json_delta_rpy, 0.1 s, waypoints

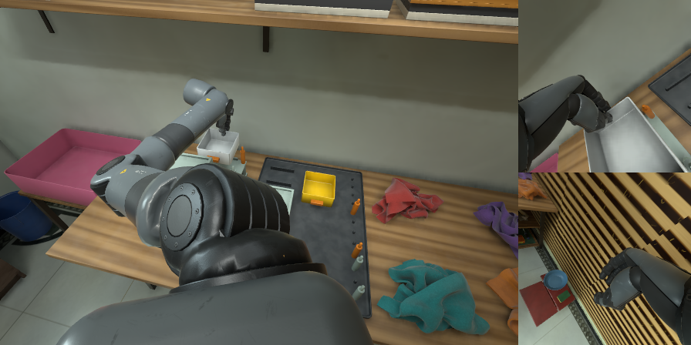R 380 -562 336, 0 3 -100, 100 6 0, 28, tips 17 24 124, 25 69 125, 6 68 125, -13 41 67. L 65 836 213, -1 1 -100, -42 -91 0, 0, tips 18 -38 123, 24 -51 125, 6 -51 124, -14 -43 56. Base. Head 80 45. Camera 64 80 750, 12 69 -71, 99 -17 0

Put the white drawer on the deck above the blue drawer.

{"right": {"position": {"x": 0.7, "y": -0.2, "z": -0.4}, "rotation": {"roll": -0.3, "pitch": 0.0, "yaw": 0.1}, "thumb": {"thumb_x": 0.1, "thumb_y": -0.5, "thumb_z": -0.8}, "index": {"index_x": -0.3, "index_y": 0.1, "index_z": 0.0}, "ring": {"ring_x": -0.3, "ring_y": 0.3, "ring_z": -1.6}}, "left": {"position": {"x": -0.4, "y": -1.8, "z": -6.3}, "rotation": {"roll": -0.5, "pitch": -0.1, "yaw": -0.4}, "thumb": {"thumb_x": 6.3, "thumb_y": -31.2, "thumb_z": -16.1}, "index": {"index_x": -2.0, "index_y": 19.9, "index_z": -9.3}, "middle": {"middle_x": 0.0, "middle_y": 12.7, "middle_z": -7.1}, "ring": {"ring_x": 0.3, "ring_y": 0.9, "ring_z": 0.7}}, "base": {"forward": 0.3, "left": 0.0, "turn_left": 0.0}, "head": {"pan": -0.4, "tilt": 0.0}}
